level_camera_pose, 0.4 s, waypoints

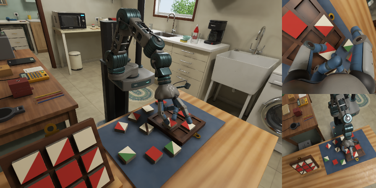R 159 428 523, 23 87 -43, -76 -12 -64, 27, tips 0 -22 156, 94 0 157, 0 24 160, 23 0 99. Base. Camera 494, 3 51 86, 100 -6 0
R540607381523587457424488436027t500500500i500500500m500500500r500500500 B500500500

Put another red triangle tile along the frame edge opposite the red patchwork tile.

R540609381524586456424489436012t500509496m500485494
